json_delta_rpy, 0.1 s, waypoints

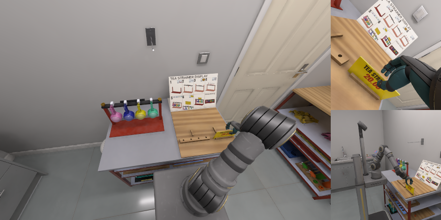R 351 -324 930, 12 0 -99, 99 -1 12, 21, tips 13 23 104, 20 56 105, 5 57 105. Base. Head -8 47. Camera 18 147 1553, 68 -9 -73, -14 -99 0

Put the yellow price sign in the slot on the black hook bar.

{"arm": {"position": {"x": -0.8, "y": 0.1, "z": -21.8}, "grip": 0.21, "thumb": {"thumb_x": -0.1, "thumb_y": 1.3, "thumb_z": 0.2}, "index": {"index_x": 0.2, "index_y": -2.0, "index_z": 0.2}, "middle": {"middle_x": 0.0, "middle_y": -2.8, "middle_z": 0.2}}, "base": {"forward": 0.0, "left": -0.8, "turn_left": 0.0}}
